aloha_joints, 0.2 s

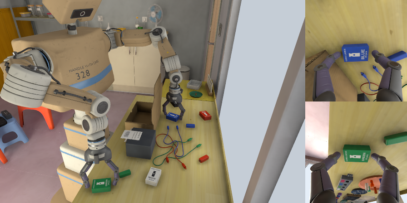R joints 105 36 -129 113 -67 -13 133, 372 -343 24, 13 -21 -97, 85 52 0, 80, tips 0 -49 146, 0 48 147. L joints 101 13 -128 76 -57 17 -34, 461 202 24, 0 -1 -100, 99 -16 0, 81, tips 0 49 147, 0 -48 147. Torso joints 480. Base. Camera 747 -721 633, -36 80 -48, 91 41 0
[1.758, 0.222, -2.225, 1.318, -0.991, 0.298, -0.600, 0.64, 0.000, 0.049, 0.147, 0.000, -0.048, 0.147, 1.826, 0.627, -2.259, 1.975, -1.162, -0.220, 2.317, 0.63, 0.000, -0.049, 0.146, 0.000, 0.048, 0.147, 0.480, 0.000, 0.000, 0.000]

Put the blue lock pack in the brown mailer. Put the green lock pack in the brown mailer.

[1.723, 0.231, -2.184, 1.298, -1.022, 0.265, -0.628, 0.64, 0.000, 0.049, 0.146, 0.000, -0.049, 0.147, 1.792, 0.641, -2.231, 1.963, -1.175, -0.242, 2.301, 0.63, 0.000, -0.048, 0.146, 0.000, 0.048, 0.147, 0.480, 0.000, 0.000, 0.000]
